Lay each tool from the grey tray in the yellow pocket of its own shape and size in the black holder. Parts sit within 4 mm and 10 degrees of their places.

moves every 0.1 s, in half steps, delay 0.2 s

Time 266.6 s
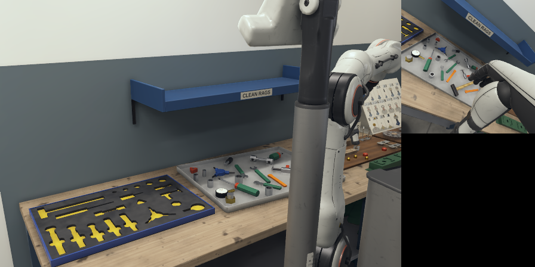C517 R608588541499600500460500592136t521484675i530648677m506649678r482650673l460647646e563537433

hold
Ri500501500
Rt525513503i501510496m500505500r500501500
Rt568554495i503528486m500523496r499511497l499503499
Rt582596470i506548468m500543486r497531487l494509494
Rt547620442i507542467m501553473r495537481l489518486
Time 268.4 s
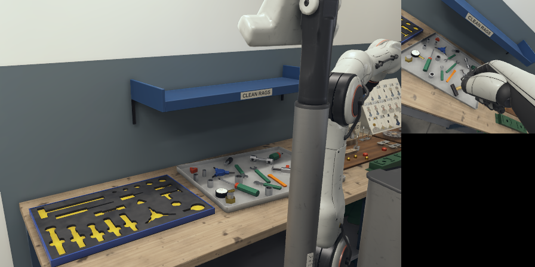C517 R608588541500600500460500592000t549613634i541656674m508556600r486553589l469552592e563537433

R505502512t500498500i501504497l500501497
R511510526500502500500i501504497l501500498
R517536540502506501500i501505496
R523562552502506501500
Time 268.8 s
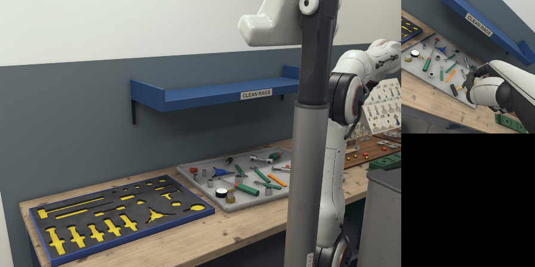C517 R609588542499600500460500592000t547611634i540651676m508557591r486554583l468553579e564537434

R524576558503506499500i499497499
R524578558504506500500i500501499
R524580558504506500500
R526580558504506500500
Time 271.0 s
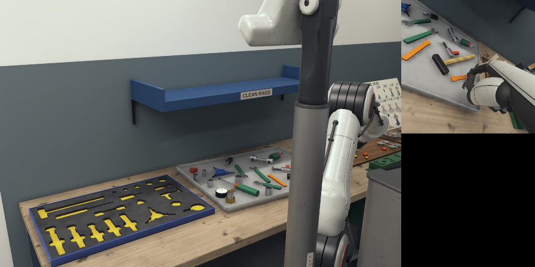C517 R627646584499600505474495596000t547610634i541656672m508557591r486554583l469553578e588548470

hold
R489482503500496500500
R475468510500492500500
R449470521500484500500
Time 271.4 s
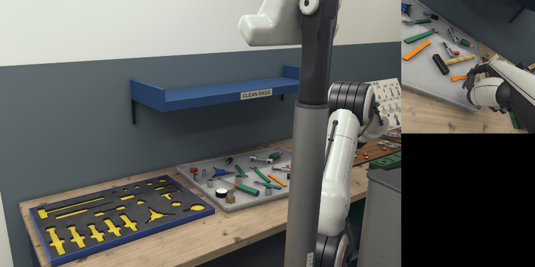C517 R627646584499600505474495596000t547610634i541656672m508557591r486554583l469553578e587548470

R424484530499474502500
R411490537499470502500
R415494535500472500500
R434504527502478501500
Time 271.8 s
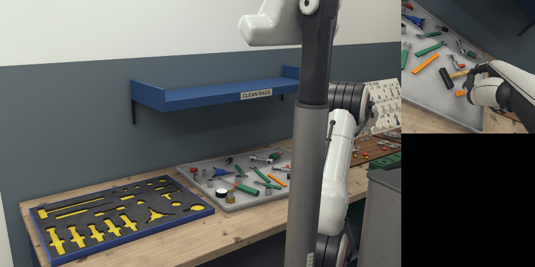C517 R614640590498600504460495591000t547610634i541656672m508557591r486554583l469553578e585548471

R458516516501486503500
R481516506501494503500
R493510501
hold
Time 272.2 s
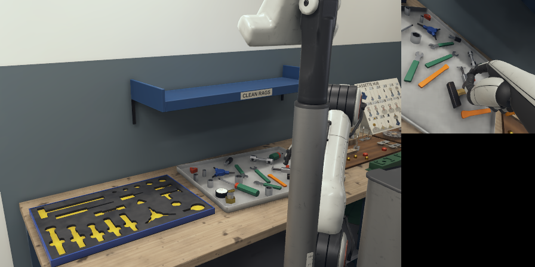C517 R602642595497600503447496585000t547610634i541656672m508557591r486554583l469553578e584550477

hold
hold
R501510498
R501520498
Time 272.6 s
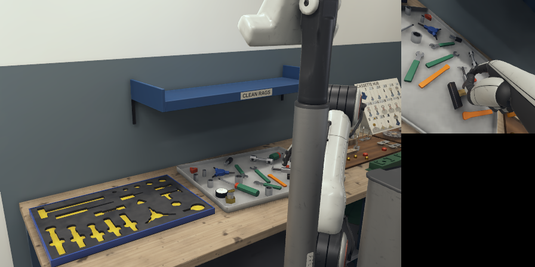C517 R601643595497600504447495585000t547610634i541656672m508557591r486554583l469553578e584551477

R500516500
R501504503
R503502508
R505500516
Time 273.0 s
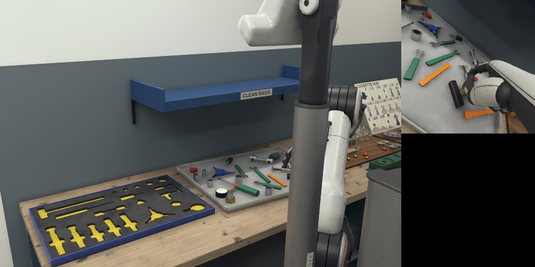C517 R601646595496600504447494585000t547610634i541656672m508557591r486554583l469553578e584551478

R510500525
R509502527i499499500
R505500516
hold
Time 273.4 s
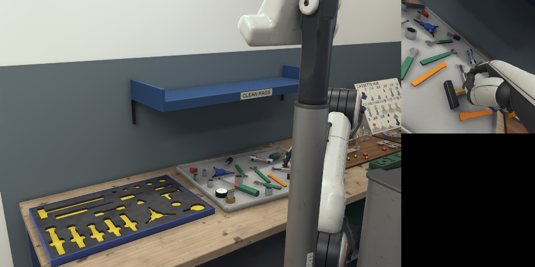C517 R603646600496600504447494585000t547610634i541657672m508557591r486554583l469553578e586554481

hold
hold
R498492499
R497484496
R496478482
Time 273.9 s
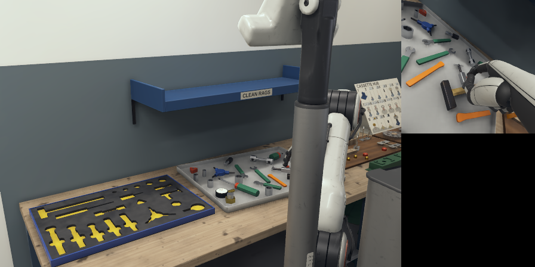C517 R603646601496600504447495585000t547610634i541656672m508557591r486554583l469553578e586555483

R491480466
R486486457501498498500
R485496459
R490502472
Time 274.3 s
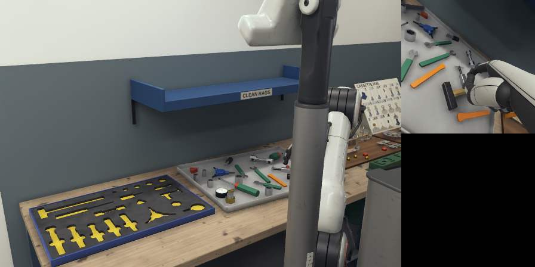C517 R602643598497600504447495585000t547610634i540656672m508557591r486554583l469553578e585552480

R495504488
R499504497
hold
hold
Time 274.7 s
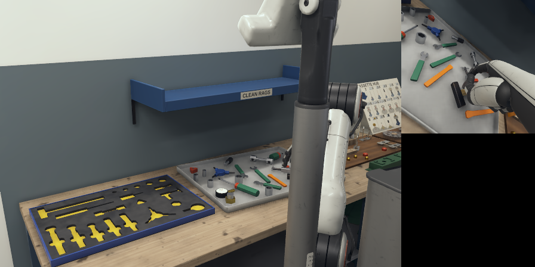C517 R600643592497600505446495584000t547610634i540656672m508557591r486554583l469553578e583549475

hold
R497510496
R496520498499502502500
R496520498
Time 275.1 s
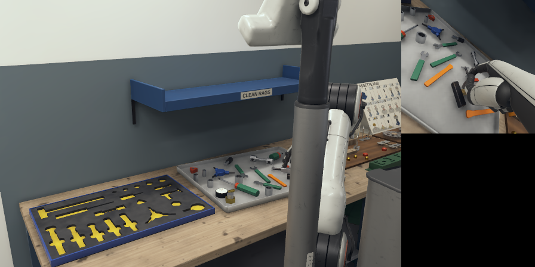C517 R601644592497600504446495584000t547610634i540656672m508557591r486554583l469553578e583549475

R499510497
R501508498i500499501
R501508503
R502506510i500498501
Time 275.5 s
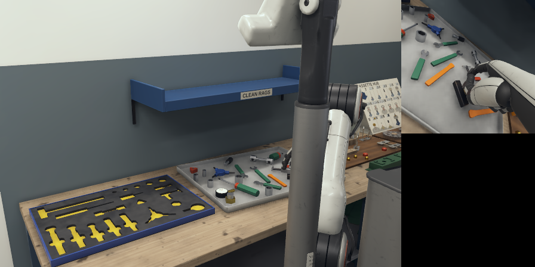C517 R600647592496600505447494585000t547610634i540657672m508557591r486554583l469553578e583550476

R505506516i500497501
R508506524i499497501
R509506527i498497501
R507506517i498496501
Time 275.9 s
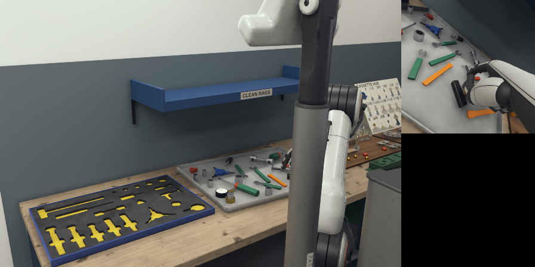C517 R601647594495600505447493584000t547610634i542658672m508557591r486554583l469553578e584551478

hold
Ri497496502
hold
R501504498i496495502
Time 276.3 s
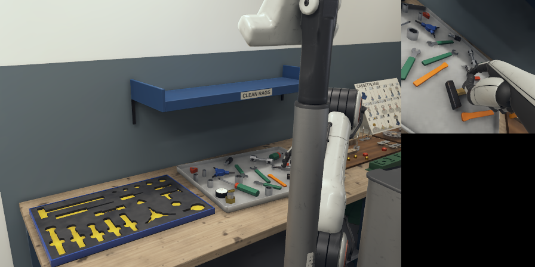C517 R602647598495600505447493584000t547610634i543658671m508557591r486554583l469553578e586553481

R501498498
R498490499
R487478503i498495502
R472470510
R445474519i502502499
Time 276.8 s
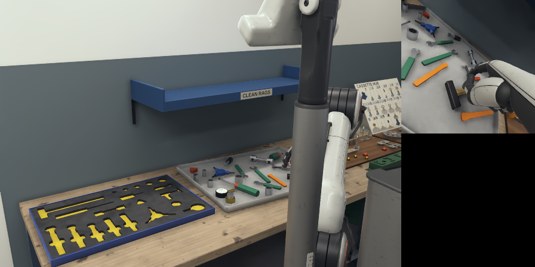C517 R602646598495600505447493584000t547610634i539655673m508557591r486554583l469553578e585553481

R423484528499500497500i502504499
R408490534499500497500
R405492536
R407494535
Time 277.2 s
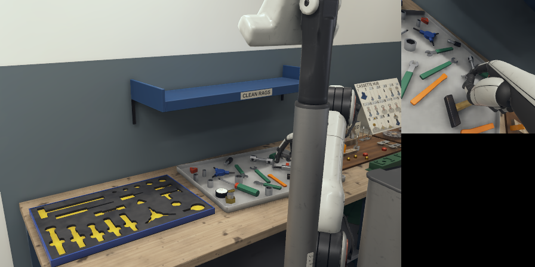C517 R591642603497600503447495585000t547610634i540655673m508557591r486554583l469553578e581552481

R406494535500500500500
R407492535
R406494535
R408496534503500499500
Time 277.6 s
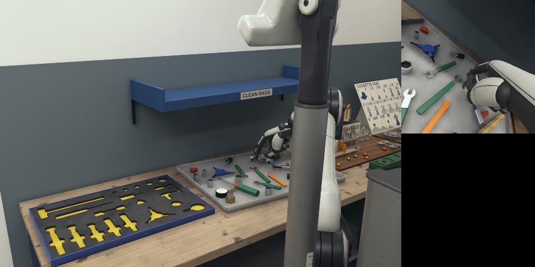C517 R571641611498600502447497585000t547610634i540656673m508557591r486554583l469553578e574554485

R416498531
R435506525
R459514515500500500500
R478516507
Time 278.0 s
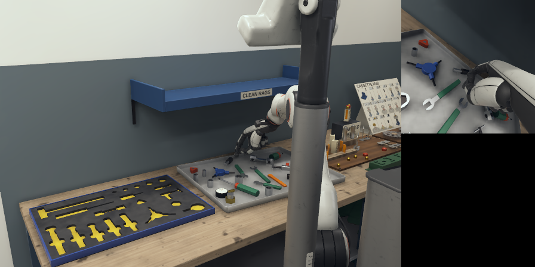C517 R551640618499600502447498585000t547610634i540656673m508557591r486554583l469553578e567557490

R493508501502500501500
R501502498
hold
hold
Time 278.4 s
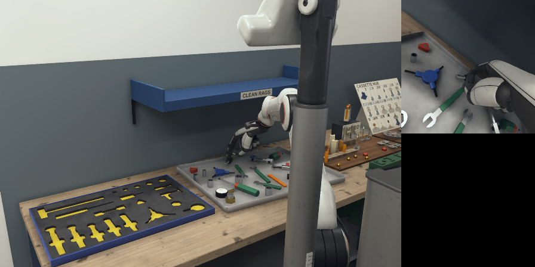C517 R545643621499600501447499585000t547610634i540656673m508557591r486554583l469553578e565559493

hold
R501506498503500504500
R501514498504500505500
hold
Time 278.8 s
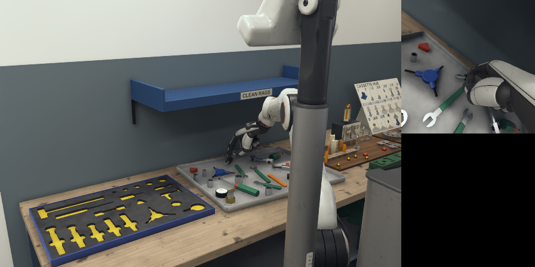C517 R545644621499600502447497585000t547610634i540656673m508557591r486554583l469553578e565559493

R500504496i500500499
R500504487
R501502476
R502500470i501498501
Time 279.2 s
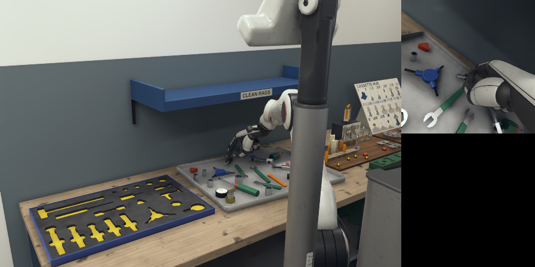C517 R545645621497600504447494585000t547610634i541657672m508557591r486554583l469553578e566558492

R503500468i501497501
R502498479i500497501
hold
Ri500500501
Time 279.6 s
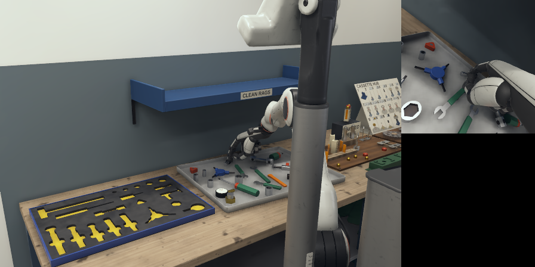C517 R546646615497600504447495585000t547610634i541656672m508557591r486554583l469553578e566555488

Ri500501500
hold
R501490498
R499482502
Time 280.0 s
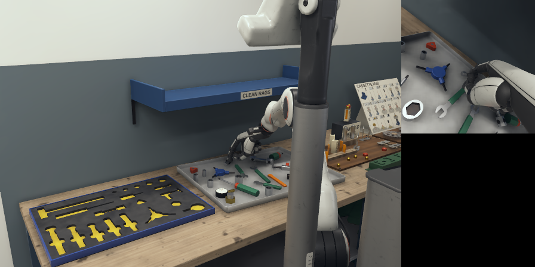C517 R546646614497600504447495585000t547610634i541656672m508557591r486554583l469553578e566554487

R495478513
R489482526500498500500
R485490533
R486498531
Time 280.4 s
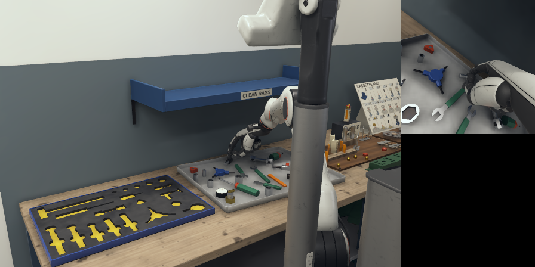C517 R545642617497600504447495585000t547610634i541656672m508557591r486554583l469553578e566555488

R492502520
R498504508
hold
hold
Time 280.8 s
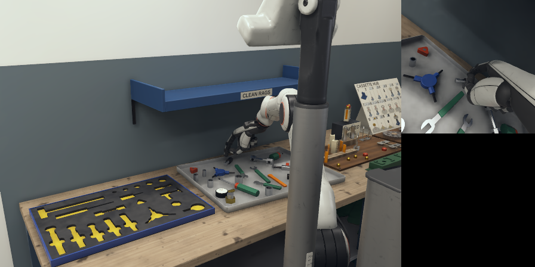C517 R543642622497600503446496584000t547610634i541656672m508557591r486554583l469553578e565560493

hold
hold
R499510497
R499522497
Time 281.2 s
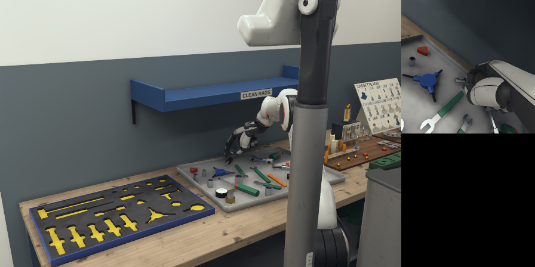C517 R543643623497600504446495584000t547610634i541656672m508557591r486554583l469553578e565560494

R501522498
R501512498
R502506496
R503504495i499498501
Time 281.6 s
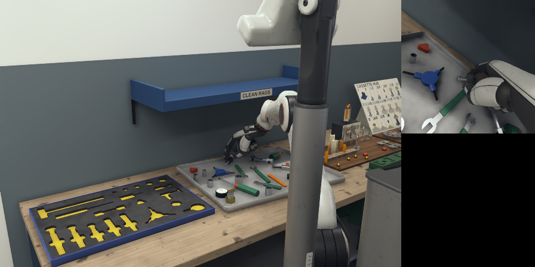C517 R543646623497600504446495584000t547610634i541657672m508557591r486554583l469553578e565560494

R510500489
R517500484i499496502
R524500481
R523500478i499496502
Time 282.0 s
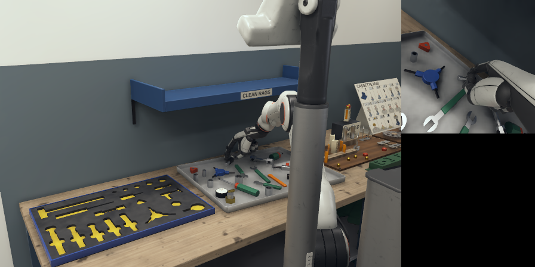C517 R544647621497600504446495584000t547610634i541658671m508557591r486554583l469553578e565560494

R515500485
R505500494
hold
Ri500498500
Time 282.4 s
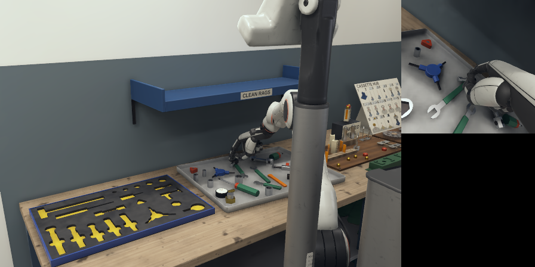C517 R548647618497600505447494584000t547610634i541656673m508557591r486554583l469553578e567557491

R501498498
R501488498i500497500
R497474496500500500500i500497501
R488464494502498501500i500499500
R469466491502494501500i500502500
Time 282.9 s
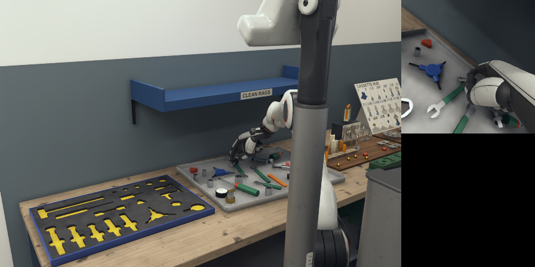C517 R548647618497600504446495584000t547610634i541655672m508557591r486554583l469553578e567557491

R440480485502488501500
R417496477503482504500
R404504473504478505500
R399504473506478505500
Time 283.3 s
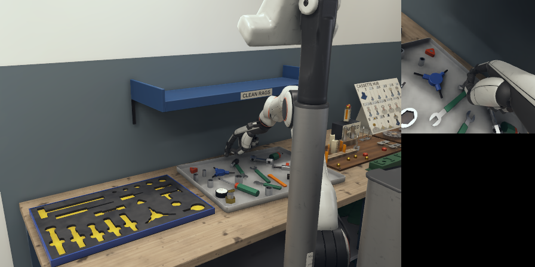C517 R541641617496600505443493582000t547610634i541656673m508557591r486554583l469553578e565555488

R401504474506480505500
R409508476503480506500
R429516481503484506500
R455522488503490504500
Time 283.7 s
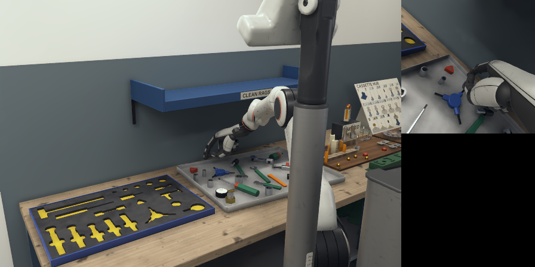C517 R522642612492599508432489572000t547610634i541656673m508557591r486554583l469553578e560554487

R481518493501496503500
R493512496
hold
hold
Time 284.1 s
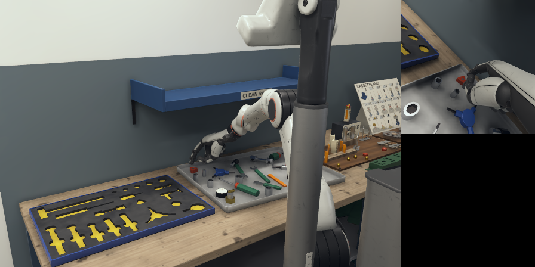C517 R508646609490599509425486565000t547610634i541656673m508557591r486554583l469553578e557555488

hold
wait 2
R503498499
hold
hold
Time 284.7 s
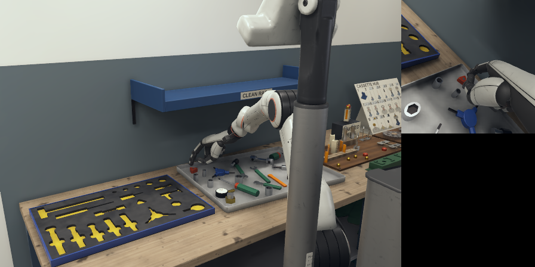C517 R508647609489599509425486565000t547610634i541656673m508557591r486554583l469553578e557555488

R501498498
hold
R501500498
R501508498502498501500
R499516497
R499516497
R501510498
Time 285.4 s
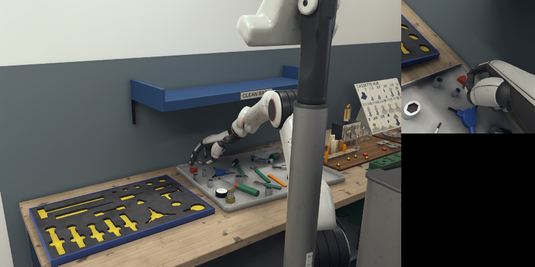C517 R508647609489599509425486565000t547610634i541656673m508557591r486554583l469553578e557556488

R501506498
R502500496
R505498487
R509496478
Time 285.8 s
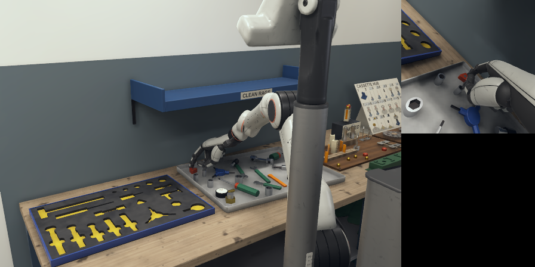C517 R508650609488599509425485564000t547610634i540656673m508557591r486554583l469553578e557556489

R514496473
R514498473
R509500482
hold
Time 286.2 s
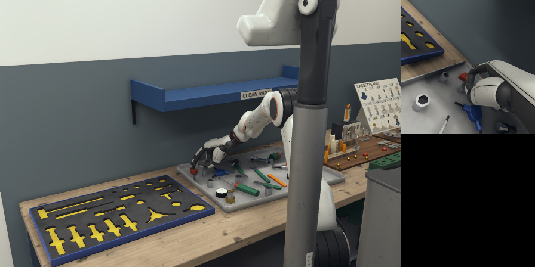C517 R509650606488599509425485564000t547610634i540656673m508557591r486554583l469553578e557554486

hold
R501486498
R501472498
R503462499
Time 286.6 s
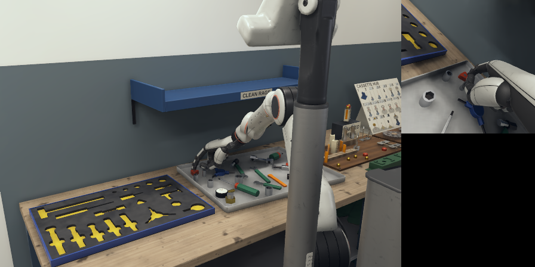C517 R511651603488599509425485564000t547610634i540656673m508557591r486554583l469553578e558553484

R504458502497498501500
R507448504496496500500
R509438505494496499500
R507444504
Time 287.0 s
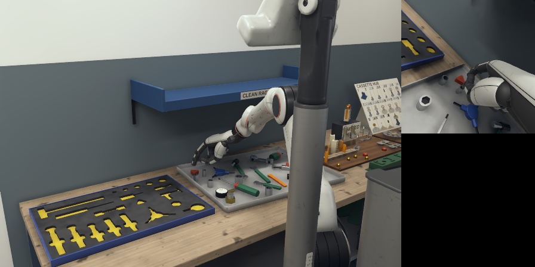C517 R511643603488599509425485564000t547610634i540656673m508557591r486554583l469553578e558552483

R504460502
R503478499498500499500
R501488498
hold
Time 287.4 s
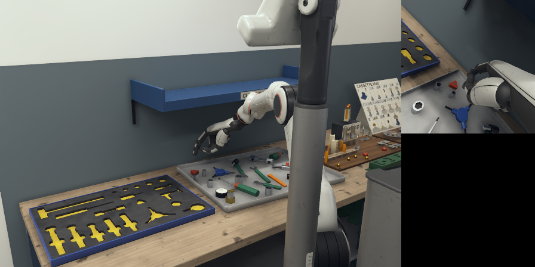C517 R512633604488599506423487563000t547610634i541656673m508557591r486554583l469553578e559551483

R500498500
hold
R501498498
hold
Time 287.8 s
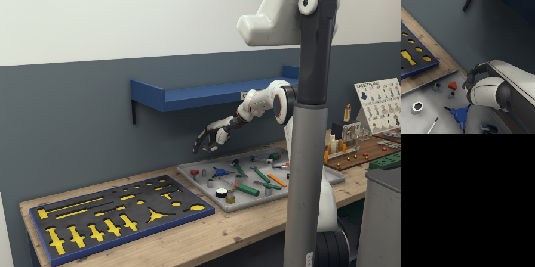C517 R513631604489599505423488563000t547610634i541656673m508557591r486554583l469553578e559552483

hold
Rt499498503i499500500
Rt498479521i494499501m500500502r500500501
Rt491439542i488496503m501502507r500500502l500501501
Rt484403539i488494504m501503510r500502507l501500502
Rt482411519i490493503m501501508r500501506l501502505
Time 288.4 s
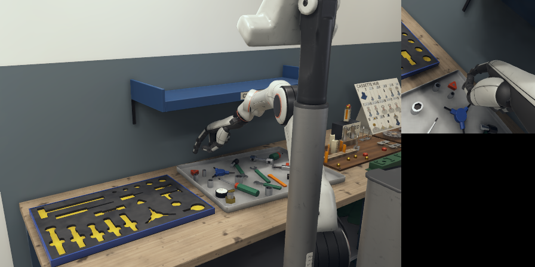C517 R513631604489599505423488563000t546604642i538656673m508557591r486554583l469553578e559552483

Rt484440499i493496501m500503507l501501505
Rt491469494m500503505r500501502
Rt495486496m500502503r500501502l501501502
Rr500501502
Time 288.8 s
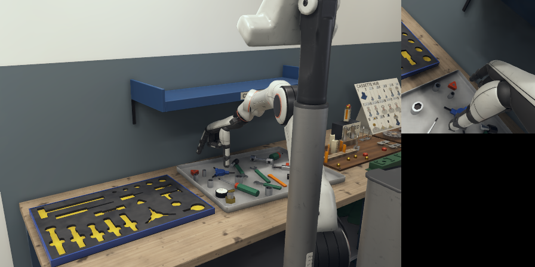C517 R513631604489599505423488563084t526499679i524649676m509560602r486555590l469555582e559552483

R501498498499498502500t499507501i499494502r500502503
R503498499t500514501i499489502
R504500500498500499500t500514501i500489502
R504504500498500499500t500511500i500489500
